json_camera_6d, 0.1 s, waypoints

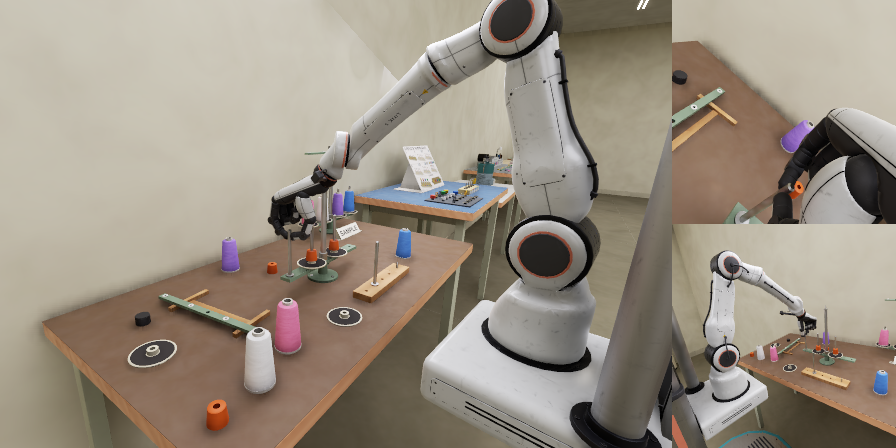R -127 43 932, -9 95 30, -90 -21 39, 0, tips 25 52 154, 26 77 157, 9 64 89, -15 61 80, -31 59 72. Base. Camera 458, 3 -96 -27
{"arm": {"position": [-0.127, 0.043, 0.932], "rotation": [-0.434, 0.233, -0.870, -0.896, -0.211, 0.390], "gripper": 0.000, "thumb": [0.025, 0.052, 0.154], "index": [0.026, 0.077, 0.157], "middle": [0.009, 0.064, 0.089], "ring": [-0.015, 0.061, 0.080], "little": [-0.031, 0.059, 0.072]}, "base": [0.000, 0.000, 0.000]}

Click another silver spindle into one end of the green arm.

{"arm": {"position": [-0.127, 0.041, 0.932], "rotation": [-0.433, 0.233, -0.871, -0.896, -0.215, 0.388], "gripper": 0.000, "thumb": [0.025, 0.051, 0.154], "index": [0.026, 0.078, 0.157], "middle": [0.009, 0.064, 0.090], "ring": [-0.014, 0.060, 0.081], "little": [-0.030, 0.060, 0.073]}, "base": [0.000, 0.000, 0.000]}
